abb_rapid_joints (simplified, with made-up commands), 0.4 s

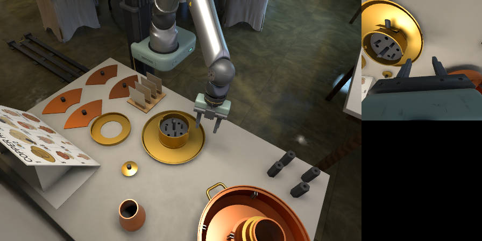R joints 40 36 7 90 -13 47 46, 511 -363 843, 5 -16 -99, 95 30 0, 54. Torso joints 407. Base. Camera 660 -803 1456, -31 53 -79, 82 57 6
MoveAbsJ [40.1,35.8,6.7,90.4,-13.4,47.4,46.2], v10, fine, tool0;
g_MoveTo 54.5;
Set_torso [407.1];
Set_base [0.0,0.0,0.0];

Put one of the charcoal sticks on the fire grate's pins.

MoveAbsJ [31.2,42.6,6.2,80.6,-20.3,42.5,43.6], v300, fine, tool0;
